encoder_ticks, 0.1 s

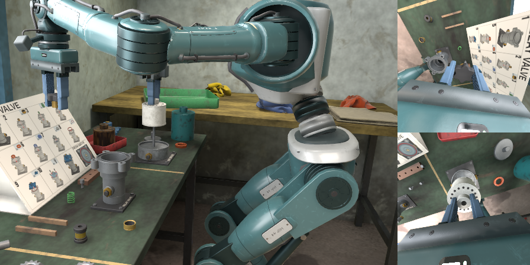R joints 87 33 -86 110 -92 93 -96, 406 -97 831, -1 0 -100, -13 -99 0, 29. L joints 85 47 -73 83 85 -102 100, 526 287 882, 1 0 -100, 90 -44 1, 37. Torso joints 265. Base. Camera 77 1071 1057, 14 -95 -26, -99 -16 5
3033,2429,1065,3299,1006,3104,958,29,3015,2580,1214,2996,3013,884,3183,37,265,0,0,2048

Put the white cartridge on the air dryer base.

2982,2430,1030,3294,946,3057,954,0,3017,2576,1213,2990,3014,882,3180,32,264,0,0,2048
